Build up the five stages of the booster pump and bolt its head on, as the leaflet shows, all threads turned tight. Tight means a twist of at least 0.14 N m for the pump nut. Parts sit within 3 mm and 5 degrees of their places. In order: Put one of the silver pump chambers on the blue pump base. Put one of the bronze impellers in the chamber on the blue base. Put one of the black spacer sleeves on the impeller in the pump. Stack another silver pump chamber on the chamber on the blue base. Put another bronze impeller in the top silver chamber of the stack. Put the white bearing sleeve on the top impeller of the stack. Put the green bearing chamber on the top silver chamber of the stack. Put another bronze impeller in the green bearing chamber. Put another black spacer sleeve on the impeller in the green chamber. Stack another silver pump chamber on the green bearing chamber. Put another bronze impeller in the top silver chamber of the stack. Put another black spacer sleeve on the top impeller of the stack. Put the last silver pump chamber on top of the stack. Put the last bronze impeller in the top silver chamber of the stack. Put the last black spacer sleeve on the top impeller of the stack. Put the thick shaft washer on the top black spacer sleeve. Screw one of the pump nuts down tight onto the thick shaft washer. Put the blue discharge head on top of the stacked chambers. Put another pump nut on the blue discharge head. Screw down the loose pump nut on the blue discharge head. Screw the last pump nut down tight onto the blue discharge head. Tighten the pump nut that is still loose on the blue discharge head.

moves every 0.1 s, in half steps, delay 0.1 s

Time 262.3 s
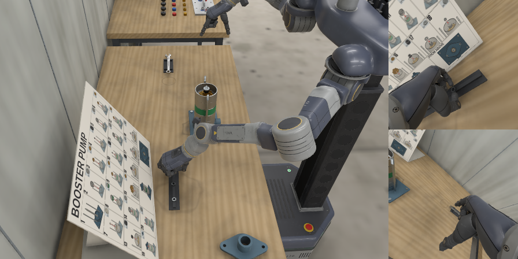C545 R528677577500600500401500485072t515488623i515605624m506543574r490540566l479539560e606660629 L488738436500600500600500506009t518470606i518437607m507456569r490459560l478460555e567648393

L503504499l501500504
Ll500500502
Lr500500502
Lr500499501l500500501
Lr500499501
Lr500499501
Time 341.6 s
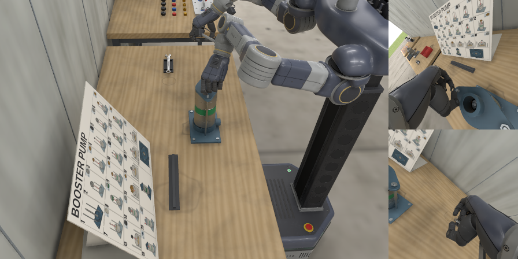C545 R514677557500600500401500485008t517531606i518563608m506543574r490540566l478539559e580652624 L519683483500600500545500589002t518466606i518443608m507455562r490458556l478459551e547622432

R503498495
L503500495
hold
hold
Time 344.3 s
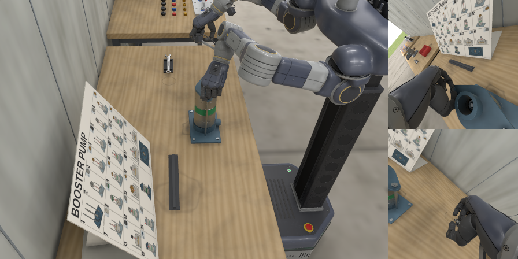C545 R514677557500600500401500485008t517531606i518563608m506543574r490540566l478539559e579652624 L519690482500600500545500589002t518466606i518443607m507455562r490458556l478459551e547621433

L503500499502518501500
L501500498502532501500
L501500498500546500500
L501500498499562502500e521488455
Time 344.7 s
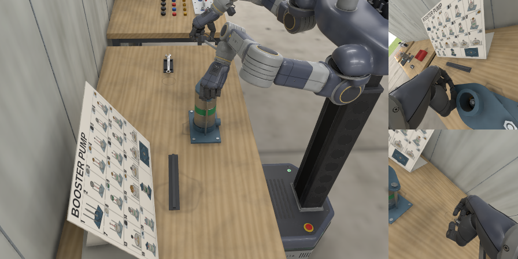C545 R514677557500600500401500485008t517531606i518563608m506543574r490540566l478539559e579652624 L519690482500600501557500582002t518466606i518443607m507455562r490458556l478459551e548621430

L501500498500570500500e520510437
L501500498500568500500
L501500498502562501500
L501500498502548501500
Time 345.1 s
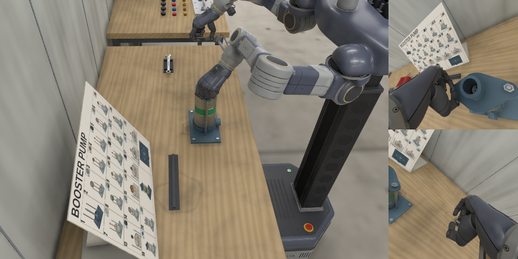C545 R514677557500600500401500485008t517531606i518563608m506543574r490540566l478539559e579652624 L518690482500600500589500545002t518466606i518443607m507455562r490458556l478459551e553622418

L501500498500532500500t501496498i501505498
L503500499500516500500t500499499i500502499
L503500499t500501500i500499500
Lt500502500i500498500
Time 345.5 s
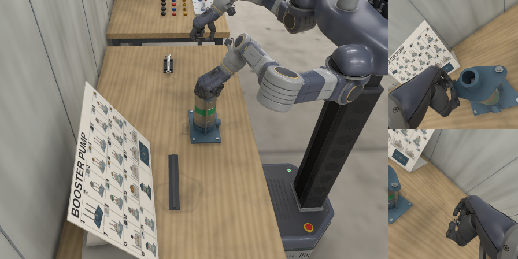C545 R514677557500600500401500485008t517531606i518563608m506543574r490540566l478539559e579652624 L518690482500600500598500521002t518466606i518443608m507455562r490458556l478459551e557623410

Lt500504501i500497500
Lt500503500
hold
Lt500500499
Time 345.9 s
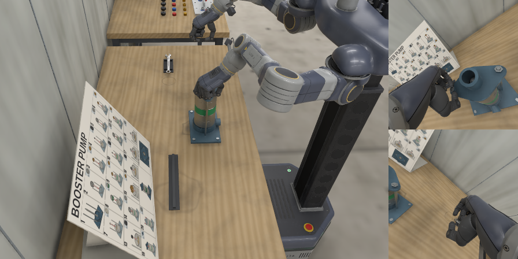C545 R514677557500600500401500485008t517531606i518563608m506543574r490540566l478539559e579652624 L518690482500600501598500520007t518469607i518440608m507455562r490458556l478459551e557623410

L503498497i499499500
L517496497e500510496
L529494500i499498500m500501502r500501502l500501501e495524496
L522498515m500501504e486520511
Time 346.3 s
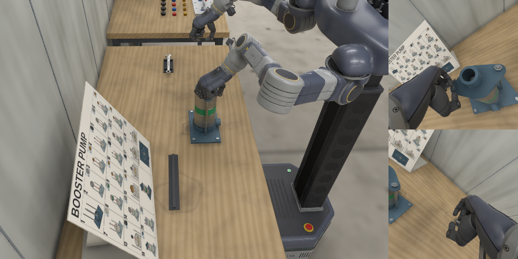C545 R514677557500600500401500485008t517531606i518563608m506543574r490540566l478539559e579652624 L520689481500600501598500521009t518470606i517436608m507455562r490458556l478459551e557624410

L508500530i501503498
L489500528i501507498r500500502l500500502
L473498512i501508497
L468498488t499500501m500500501r500500502
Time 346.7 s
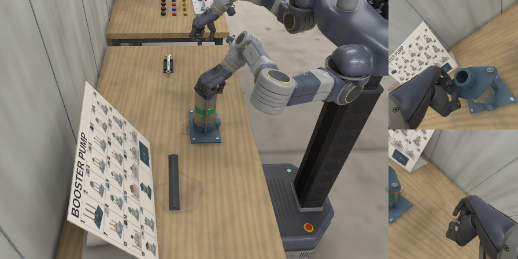C545 R514677557500600500401500485008t517531606i518563608m506543574r490540566l478539559e579652624 L519689486500600501598499521008t518470606i518437608m507456566r490459559l478460553e554627413

L475502469i500499500m500500504r500502503l500500503
L490502460m500500506r500502503
L502502457t498498499r500502503e523496469
L519502463r500500502l501500502
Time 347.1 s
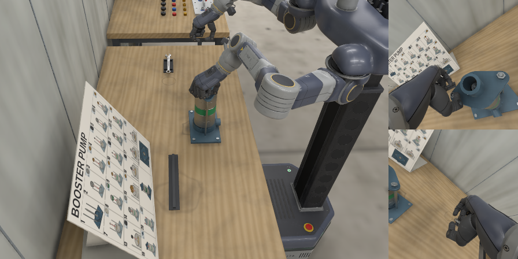C545 R514677558500600500401500485008t517531606i518563608m506543574r490540566l478539559e579652624 L515689482500600501598499519011t524472608i518437607m507456571r490460562l478460556e556628409

L530500474t493495498r500499502l501501502
L530500503t495496498r500499501
L527498528t499499500m500500501r500500502
L516498541r500500502l500500501
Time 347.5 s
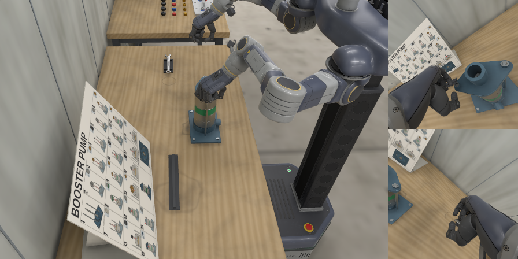C545 R513677556500600500401500485008t517531606i518563608m506543574r490540566l478539559e579652624 L521690479500600501598500521007t517468606i518437607m507456572r490460564l479460558e558627406

L504500539m499500501
L488500530t501501500i501505499l500500501e484500526
L473498512i501507498e494496513
L468498488i500503500m500500501
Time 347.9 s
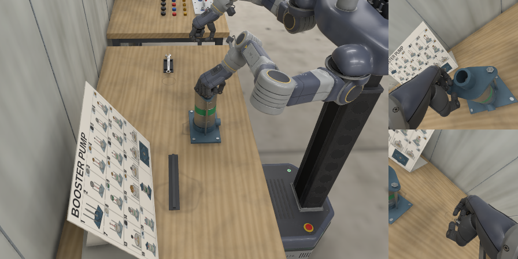C545 R514677557500600500401500485008t517531606i518563608m506543574r490540566l478539559e579652624 L519689486500600501598500520008t517469606i518436608m506456573r490460566l479460559e554627413

L477502469i500501500
L490502460
L500502456
L518502462t494497499
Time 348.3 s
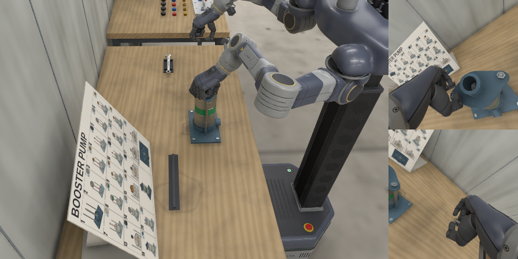C545 R514677557500600500401500485008t517531606i518563608m506543574r490540566l478539559e579652624 L515689482500600501598499520010t523471607i518437608m506456574r490460566l478461559e556628409

L530500472t493496498
L531500499t492496498e499492506
L528498526t498499499e484492526
L516498541t499500500e476498533
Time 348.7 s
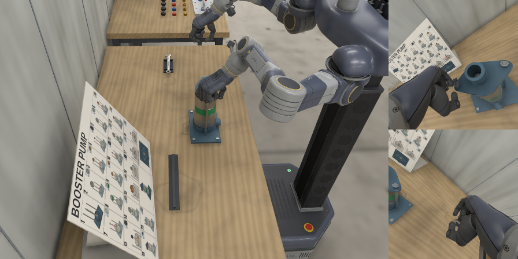C545 R514677556500600500401500485008t517531606i518563608m506543574r490540566l478539559e579652624 L521690479500600501598500521007t516469606i518437608m506456574r490460566l478461559e558627406

L503500541t502501501e476500537
L487500534
L474498514
L469498486
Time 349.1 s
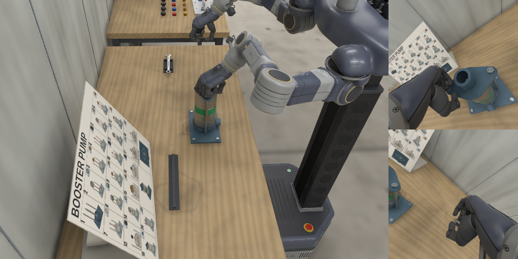C545 R514677557500600500401500485008t517531606i518563608m506543574r490540566l478539559e579652624 L520689485500600501598500521008t517469607i518435608m506456574r490460566l478461559e554627413

L476502467
L490502460
L502502457t498499499
L519502463e522494472
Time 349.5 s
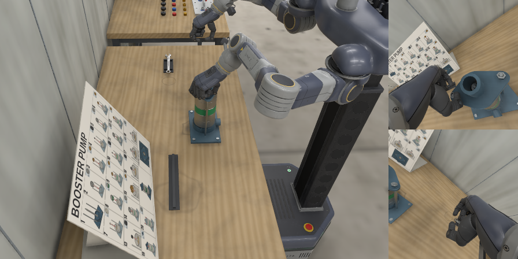C545 R514677557500600500401500485008t517531606i518563608m506543574r490540566l478539559e579652624 L515689482500600501598499519010t525472608i518437608m506456574r490460566l478461559e556628409

L532500473t490496498e516488485
L530500496t492496497
L526498525t498499499
L516498541t501500500
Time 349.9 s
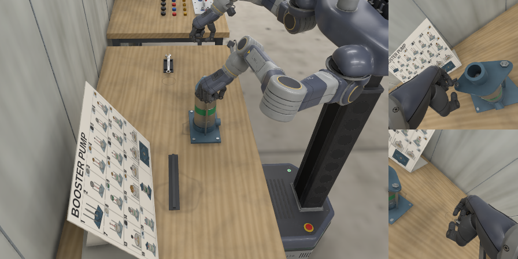C545 R514677556500600500401500485008t517531606i518563608m506543574r490540566l478539559e579652624 L521690479500600501598500521007t516468606i518437608m506456574r490460566l478461559e558627406

L503500541
L487500534
L474500514i501506498
L469498486e506500492
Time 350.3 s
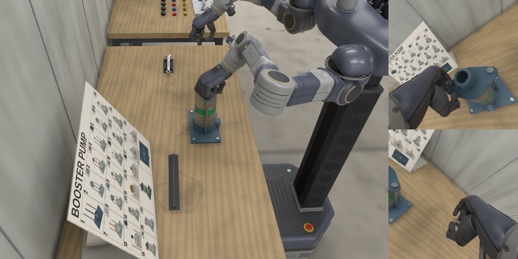C545 R514677557500600500401500485008t517531606i518563608m506543574r490540566l478539559e579652624 L519689486500600501598500521007t517469606i518436608m506456574r490460566l478461559e554627413

L476500467e515498476
L490502460i499500500e520498472
L502502457t498499500i500499500e522502466
R502500496 L519502463t494497499e520502472
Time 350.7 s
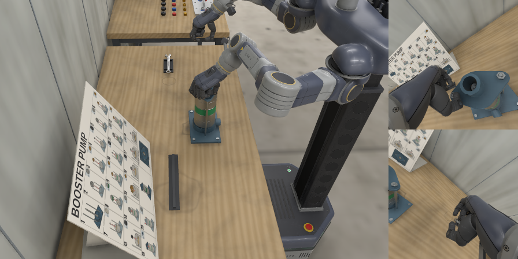C545 R514677558500600500401500485008t517531606i518563608m506543574r490540566l478539559e579652624 L515689482500600501598499520011t524472607i518437608m506456574r490460566l478461559e556627410

L530500474t493496498e514496484
L530500501t494496498
L528498526t499499499i500501500
L516498541t501500500
